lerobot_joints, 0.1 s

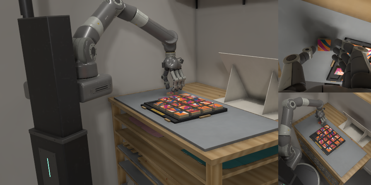R joints -22 57 -39 81 19 65 61, 701 -38 70, -1 -3 -100, -25 -97 3, 56, tips 0 -41 176, 30 38 178, 0 38 178, -30 38 178. Torso joints 827. Base. Camera -777 -997 482, 75 62 -24, 62 -78 -6
{"j1.pos": -21.7, "j2.pos": 56.6, "j3.pos": -39.0, "j4.pos": 81.2, "j5.pos": 19.5, "j6.pos": 65.5, "j7.pos": 61.1, "grip.pos": 37, "thumb_x.pos": 0.0, "thumb_y.pos": -40.6, "thumb_z.pos": 175.8, "index_x.pos": 30.3, "index_y.pos": 38.1, "index_z.pos": 178.0, "middle_x.pos": 0.0, "middle_y.pos": 38.4, "middle_z.pos": 178.0, "ring_x.pos": -30.3, "ring_y.pos": 38.5, "ring_z.pos": 178.1, "t1.pos": 827.3, "forward.pos": 0.0, "left.pos": 0.0, "turn_left.pos": 0.0}

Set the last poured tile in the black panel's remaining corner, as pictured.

{"j1.pos": -21.3, "j2.pos": 57.9, "j3.pos": -38.2, "j4.pos": 81.4, "j5.pos": 20.6, "j6.pos": 63.7, "j7.pos": 61.0, "grip.pos": 37, "thumb_x.pos": 0.0, "thumb_y.pos": -40.4, "thumb_z.pos": 175.8, "index_x.pos": 30.3, "index_y.pos": 38.4, "index_z.pos": 178.0, "middle_x.pos": 0.0, "middle_y.pos": 38.5, "middle_z.pos": 178.0, "ring_x.pos": -30.3, "ring_y.pos": 38.7, "ring_z.pos": 178.1, "t1.pos": 827.3, "forward.pos": 0.2, "left.pos": 0.0, "turn_left.pos": 0.0}
